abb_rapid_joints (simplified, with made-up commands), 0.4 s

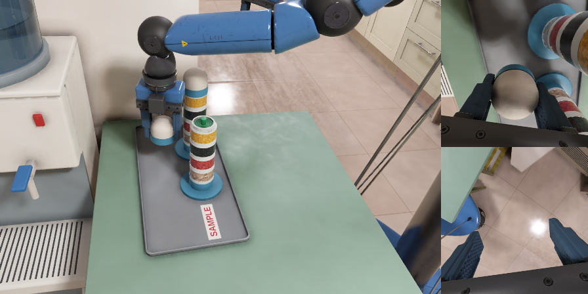R joints -13 16 94 2 -105 117, 535 -105 207, 7 5 -100, 97 -24 6, 94. L joints 13 36 44 0 -80 93, 619 335 110, 0 0 -100, -96 -26 0, 56. Torso joints 830. Base. Camera 285 931 625, 24 -74 -63, -93 -35 6
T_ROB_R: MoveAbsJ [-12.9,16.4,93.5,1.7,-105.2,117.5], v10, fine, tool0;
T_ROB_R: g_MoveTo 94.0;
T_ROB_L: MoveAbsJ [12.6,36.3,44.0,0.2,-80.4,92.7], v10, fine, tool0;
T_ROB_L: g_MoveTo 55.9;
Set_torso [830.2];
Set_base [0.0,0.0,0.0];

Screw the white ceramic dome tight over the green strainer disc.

T_ROB_L: MoveAbsJ [12.8,32.2,67.5,-0.1,-99.8,123.7], v300, fine, tool0;
T_ROB_L: g_MoveTo 45.9;
